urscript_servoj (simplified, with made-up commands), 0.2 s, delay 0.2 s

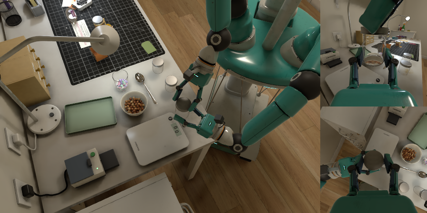R joints -6 16 124 -87 31 -87, 529 -251 987, 58 -20 -79, -32 -95 0, 53. L joints -17 87 60 93 76 36, 529 -256 919, -12 -98 18, -99 13 0, 49. Torso joints 532. Camera 961 -189 1720, -46 -16 -87, -35 94 1
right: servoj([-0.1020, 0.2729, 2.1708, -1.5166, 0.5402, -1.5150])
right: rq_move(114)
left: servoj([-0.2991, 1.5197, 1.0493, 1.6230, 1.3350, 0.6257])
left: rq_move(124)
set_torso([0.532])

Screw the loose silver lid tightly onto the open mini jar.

right: servoj([-0.0923, 0.2876, 2.1850, -1.5728, 0.5330, -1.4580])
right: rq_move(138)
left: rq_move(150)
